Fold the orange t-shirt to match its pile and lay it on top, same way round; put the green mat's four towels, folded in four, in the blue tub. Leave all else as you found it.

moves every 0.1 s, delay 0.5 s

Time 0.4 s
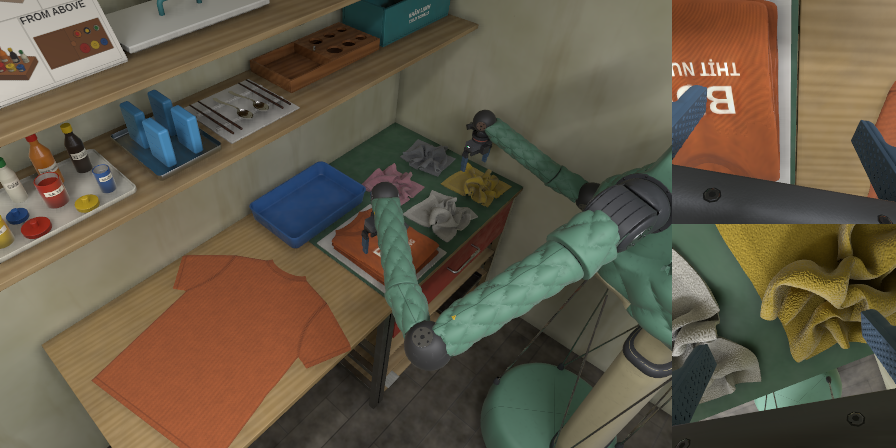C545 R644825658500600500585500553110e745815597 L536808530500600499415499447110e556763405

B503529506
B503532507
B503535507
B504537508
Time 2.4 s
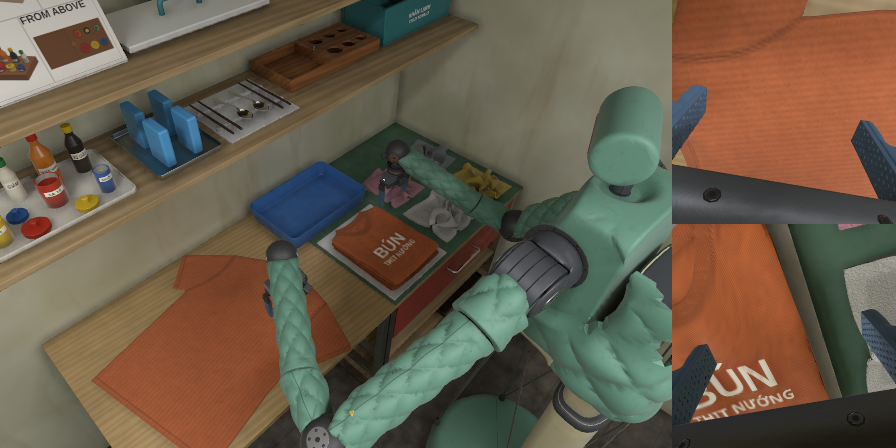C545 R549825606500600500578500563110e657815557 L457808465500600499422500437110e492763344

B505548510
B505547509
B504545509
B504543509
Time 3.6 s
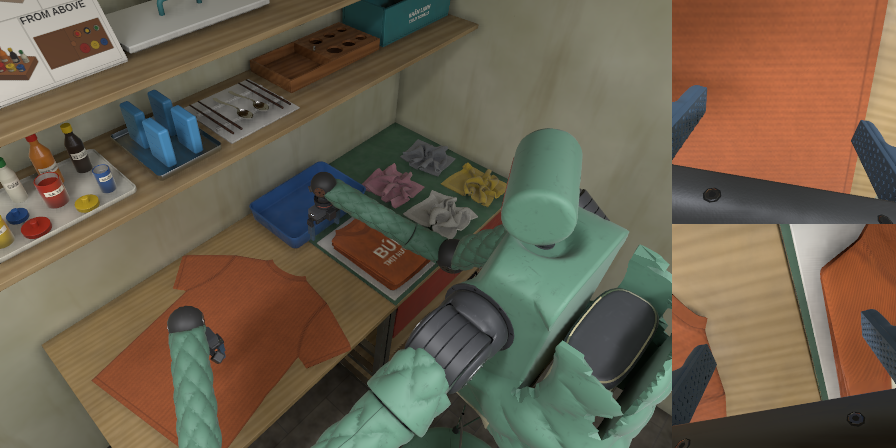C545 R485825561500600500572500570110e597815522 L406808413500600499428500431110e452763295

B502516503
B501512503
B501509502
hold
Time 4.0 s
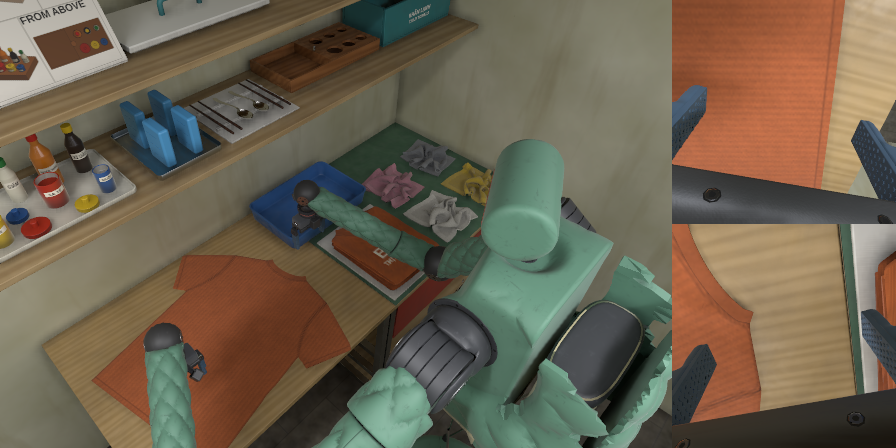C545 R473825551500600500571500571110e586815514 L396808401500600499429500429110e444763285

hold
hold
hold
hold
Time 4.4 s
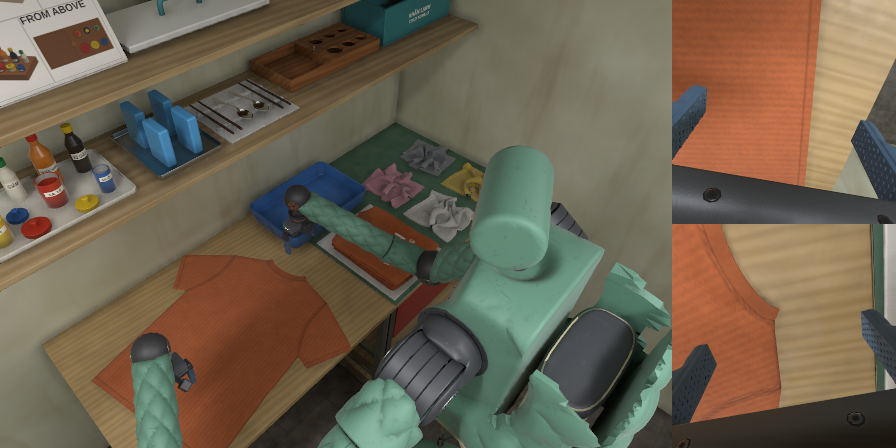C545 R468825547500600500570500571110e581815511 L392808397500600499430500429110e441763281

hold
R503499499500499500500 L503499500500501500500
R506499499500498500500 L505499501500502500500
R511499498500496500500e507498508 L509499502500503500500
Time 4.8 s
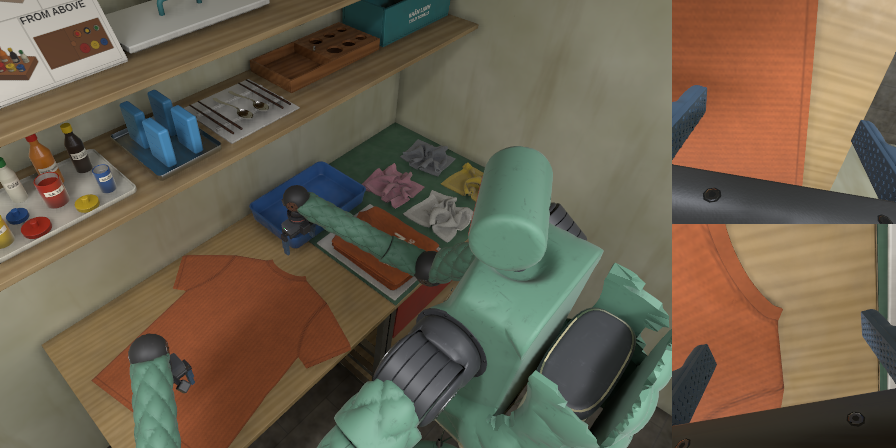C545 R467825547500600500570500571110e580815510 L392808396500600499430499429110e440763280

R516499497500494500494e513498512 L513500502500504500494
R521499496500492500500e518499512 L517501503500506500500
R526499494500490500490e523499512 L520503504500508500490
R530499492500487501500e529497516 L522504504500510501500
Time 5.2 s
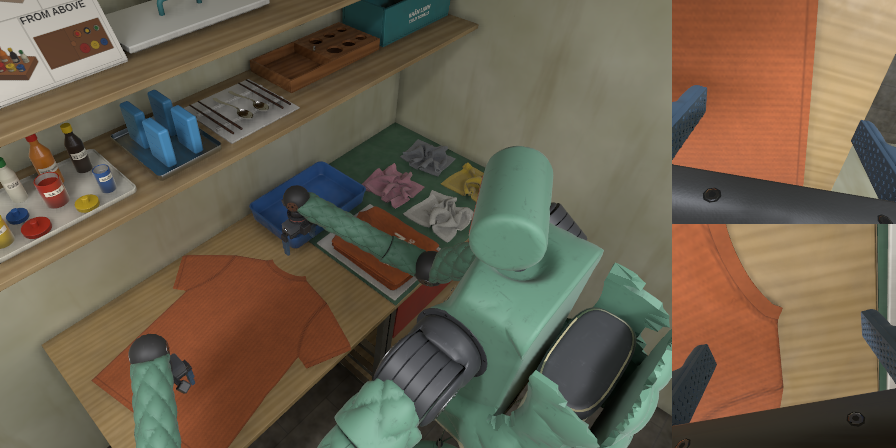C545 R468825546501600500569500572110e581816511 L392808396500600499429500430110e440763280

R534500491499485500494e537491527 L526504505500511500494
R538500490499484500500e544483536 L529505506500512500500
R541500490500483500495e548476540 L532506507500514500495
R542500489500482500500e549469543 L533506507500514500500
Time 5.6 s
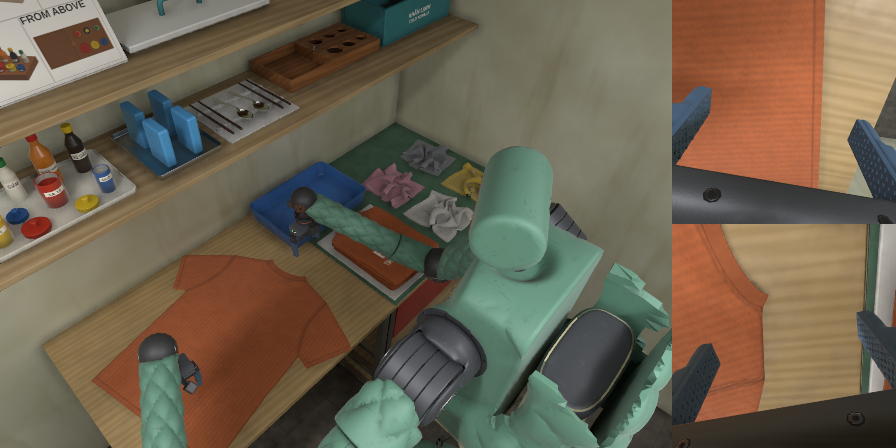C545 R476825544501600501560499580100e591816516 L399810398500600499423500437100e441763279

R543500489499481500494e549460546 L533506507500514500494
R544500489499481500500e547456543 L533506507500514500500
R545500489499482500495e543465529 L533506507501514500495
R544501489499482500500 L533506507501514500500
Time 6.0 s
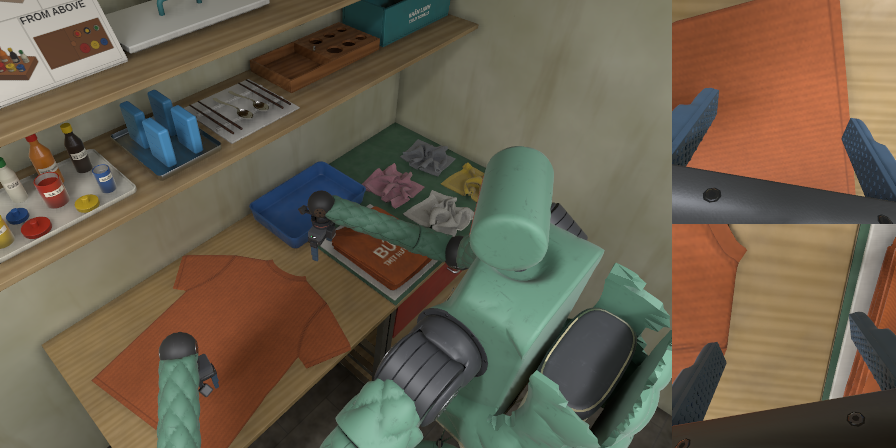C545 R489826540500600501542499591089e606813525 L409812400500600499414499449089e442763278

R544500488499481500494 L533506507500514499494
R543500488499481500500 L533506507500514499500
R543501489499481500495 L533507507500515500495
R543501489500482499500 L533506507500514500500
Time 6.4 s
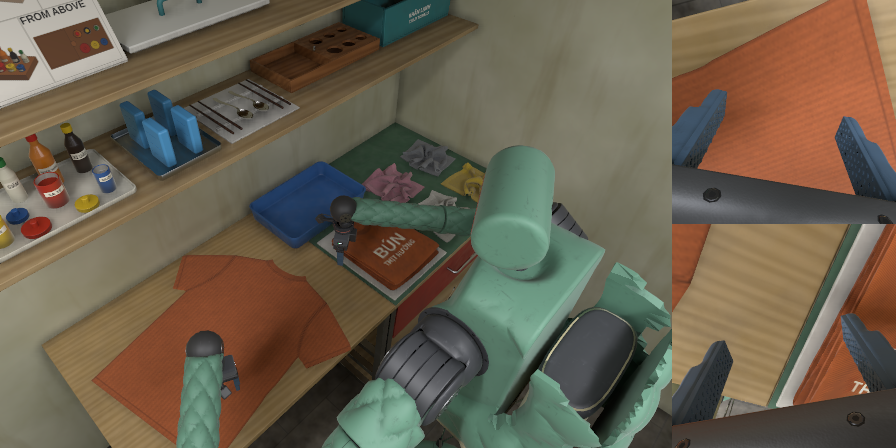C545 R510827535500600501513499599078e634794545 L424816403499600500404499471078e443765278

R543501489500482499494 L533506507500514500494
R543501489500482500500 L533507507500514500500
R543501489499482500495 L533507507500514500495
R544500489499481500500 L533506507500514500500
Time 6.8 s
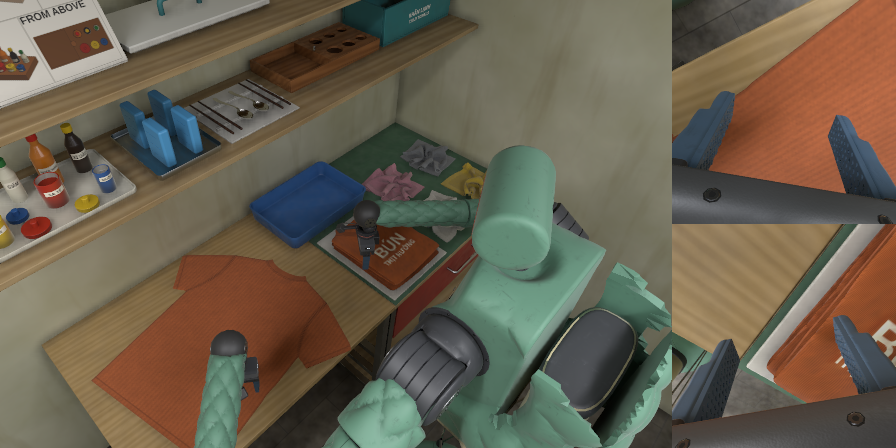C545 R526827530500600500488500599067e648788547 L436819406500600500401500490067e444768280

R543500489500481500494 L533506507500514500494
R543501489500482500500 L532506507500514500500
R542501489500482500496 L532507507500514500496
R539500489500483500500 L530506506500513500500
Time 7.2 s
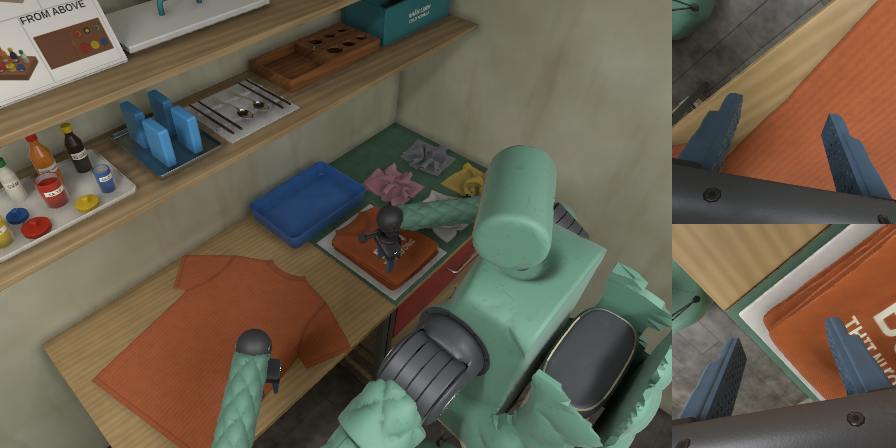C545 R546828524500600500458500591056e670776548 L452823409500600500401500514056e445774283

R535500490500485500500 L527505505500512499500
R531500491500487499500 L524505505501510499500
R527500492500489499495 L520504504501509500495e506515510
R522500493499491500500 L516503502500507500500e505513509
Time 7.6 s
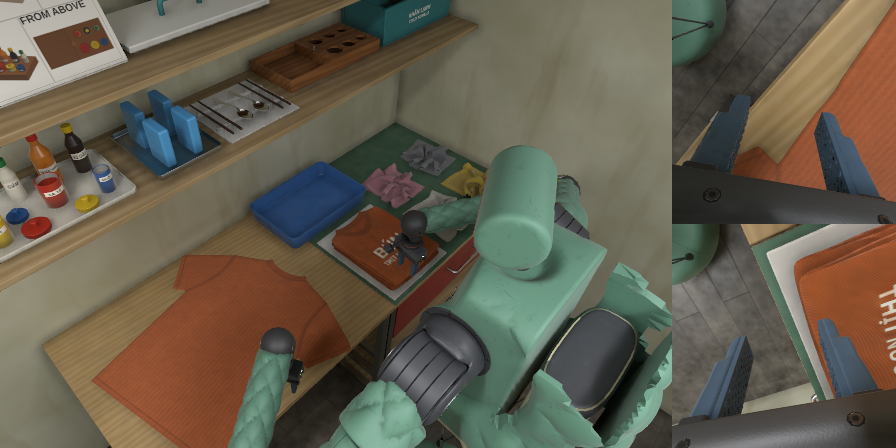C545 R562828520500600500437500578046e683766548 L464825412499600500405500532046e446779287

R516499495500493500500 L512502501500505500500
R511499496500495500500 L508501501500504500500
R507499497500497500500 L505501500
hold
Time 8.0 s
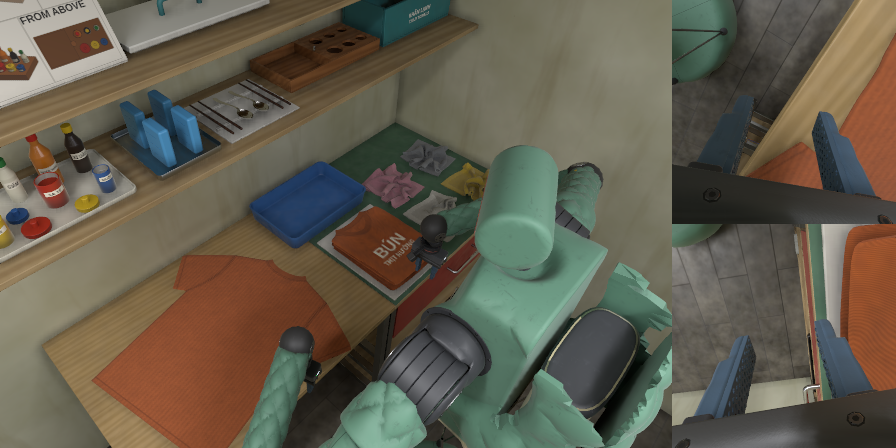C545 R578829515500600500421500561041e697750547 L476828415500600500413500549041e448786292

hold
hold
L501499499
hold
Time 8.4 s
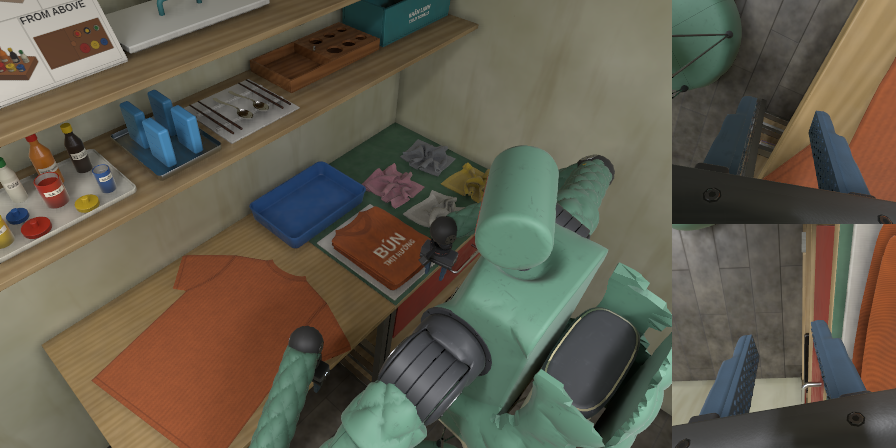C545 R583829514500600500416500554041e701744546 L480829415500600500416500554041e449789294

R500497498 L501498498
hold
R500498498
hold
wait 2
